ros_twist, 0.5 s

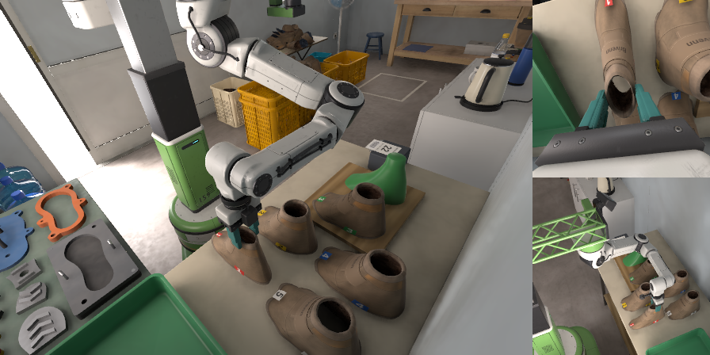R 613 -216 167, 0 0 -100, 1 100 0, 47. Base. Camera 987 -451 701, -58 51 -63, 71 70 -9

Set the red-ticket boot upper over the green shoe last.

twist: {linear: {x: 0.028, y: 0.097, z: 0.190}, angular: {x: 0.00, y: 0.00, z: 0.00}}
gripper: {position: 0.044}
cmd_vel: {linear: {x: 0.000, y: 0.000}, angular: {z: 0.000}}
